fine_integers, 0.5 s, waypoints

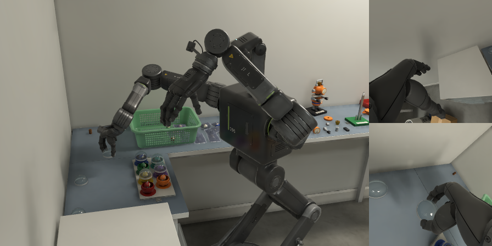R 482 -426 104, 1 -1 -100, 22 -98 1, 47, tips 15 15 124, 24 77 125, 5 77 125, -10 41 58, -21 41 53. L 484 198 517, 0 0 -100, -100 0 0, 96, tips 15 12 123, 21 -106 124, 4 -106 125, -13 -107 122, -28 -104 102. Base. Camera 1013 1034 952, -49 -76 -42, -84 54 0
48241,-42570,10363,31165,3423,181,4680,1504,1512,12440,2360,7689,12510,548,7695,12504,-961,4117,5787,-2126,4055,5268,48378,19766,51678,22205,-22182,4,9600,1506,1200,12308,2108,-10565,12424,398,-10619,12530,-1253,-10690,12154,-2812,-10437,10222,0,0,0

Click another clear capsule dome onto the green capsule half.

39281,-34796,9949,30871,5803,77,3200,1811,5055,11400,2195,5982,12183,527,5916,11996,-1040,4290,5582,-2126,4146,5082,48446,19794,51633,22213,-22199,-50,9600,1505,1200,12308,2108,-10565,12424,398,-10619,12530,-1254,-10690,12154,-2812,-10437,10222,17,-9,0
